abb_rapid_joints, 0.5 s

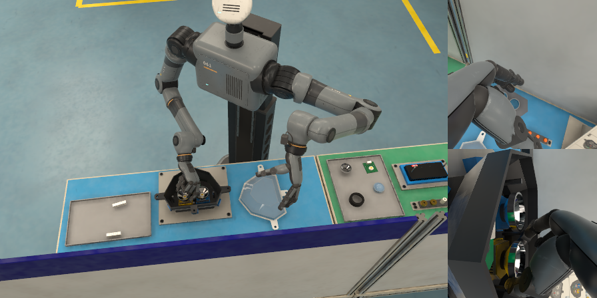R joints 0 28 -55 114 -14 -38 -18, 465 11 927, 69 -8 -72, 22 97 10, 33, tips 16 12 123, 26 78 125, 6 45 64, -14 43 57. L joints -24 77 53 123 -102 86 -70, 452 372 1288, 56 -50 -66, -29 -87 41, 96, tips 17 13 122, 29 -106 123, 6 -107 125, -18 -107 121. Torso joints 784. Base. Camera 992 561 2322, -47 -31 -82, -53 85 -2
T_ROB_R: MoveAbsJ [0.2,27.7,-54.6,114.1,-14.1,-37.6,-17.7], vmax, fine, tool0;
T_ROB_R: g_MoveTo 32.9;
T_ROB_R: Set_thumb [16.2,12.0,123.5];
T_ROB_R: Set_index [26.4,78.2,124.8];
T_ROB_R: Set_middle [5.6,44.7,63.9];
T_ROB_R: Set_ring [-13.5,42.6,56.5];
T_ROB_L: MoveAbsJ [-24.3,76.8,53.2,123.3,-101.9,85.7,-69.6], vmax, fine, tool0;
T_ROB_L: g_MoveTo 96.0;
T_ROB_L: Set_thumb [16.8,12.6,122.0];
T_ROB_L: Set_index [29.1,-106.0,123.5];
T_ROB_L: Set_middle [5.6,-106.9,124.6];
T_ROB_L: Set_ring [-18.0,-107.0,121.0];
Set_torso [784.0];
Set_base [0.0,0.0,0.0];

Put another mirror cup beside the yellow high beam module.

T_ROB_R: MoveAbsJ [0.1,27.7,-54.6,114.0,-14.2,-37.4,-17.7], vmax, fine, tool0;
T_ROB_R: g_MoveTo 41.5;
T_ROB_R: Set_thumb [15.8,5.0,123.5];
T_ROB_R: Set_index [26.6,86.2,124.9];
T_ROB_R: Set_middle [5.6,44.7,65.9];
T_ROB_R: Set_ring [-13.5,41.8,58.6];
